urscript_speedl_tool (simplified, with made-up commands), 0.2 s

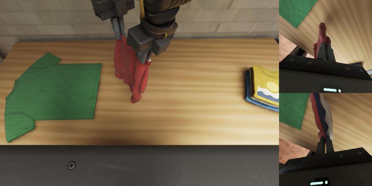R 15 292 289, -14 97 19, 80 0 60, 7. L -67 293 399, 6 99 -8, 80 0 60, 6. Base. Head 0 60. Camera 577, 0 87 50, 100 0 0

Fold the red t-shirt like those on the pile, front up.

right: speedl(in_tool([0.001, 0.050, -0.004, 0.12, 0.00, -0.48]), a=5)
right: rq_move(241)
left: speedl(in_tool([-0.002, -0.016, 0.001, -0.06, 0.00, -0.49]), a=5)
left: rq_move(244)
set_base([0.000, 0.000, 0.00])
set_head([0.00, 0.00])
